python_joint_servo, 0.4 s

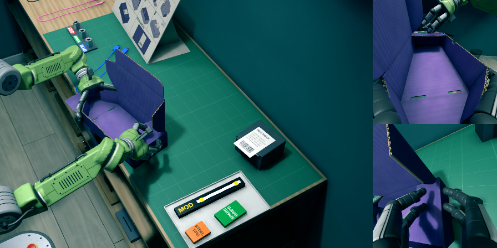R joints 1 -27 62 70 51 -70 104, 609 -95 887, 69 44 -58, 19 -88 -44, 32, tips 18 -24 147, 18 24 147, -18 24 146, -18 -24 146. L joints 21 20 29 27 115 -129 27, 558 139 835, 5 -95 -29, -100 -5 0, 126, tips 18 95 131, 18 -91 135, -18 -85 139, -18 94 134. Torso joints 671. Base. Camera 204 -1009 2033, 35 58 -73, 86 -51 0
right.servo_j([0.022, -0.464, 1.074, 1.223, 0.894, -1.224, 1.809])
right.gripper.move(0.032)
right.move_thumb(0.018, -0.024, 0.147)
right.move_index(0.018, 0.024, 0.147)
right.move_middle(-0.018, 0.024, 0.146)
right.move_ring(-0.018, -0.024, 0.146)
left.servo_j([0.372, 0.349, 0.513, 0.470, 2.004, -2.247, 0.473])
left.gripper.move(0.126)
left.move_thumb(0.018, 0.095, 0.131)
left.move_index(0.018, -0.091, 0.135)
left.move_middle(-0.018, -0.085, 0.139)
left.move_ring(-0.018, 0.094, 0.134)
torso.move(0.671)
base.move(0.000, 0.000, 0.000)

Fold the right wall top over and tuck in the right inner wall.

right.servo_j([-0.175, -0.480, 1.059, 1.264, 0.398, -1.110, 1.863])
right.move_thumb(0.018, -0.024, 0.146)
right.move_index(0.018, 0.024, 0.146)
right.move_middle(-0.018, 0.023, 0.146)
right.move_ring(-0.018, -0.025, 0.147)
left.servo_j([0.371, 0.354, 0.507, 0.467, 2.001, -2.245, 0.470])
left.move_thumb(0.018, 0.095, 0.130)
left.move_index(0.018, -0.090, 0.136)
left.move_ring(-0.018, 0.093, 0.134)
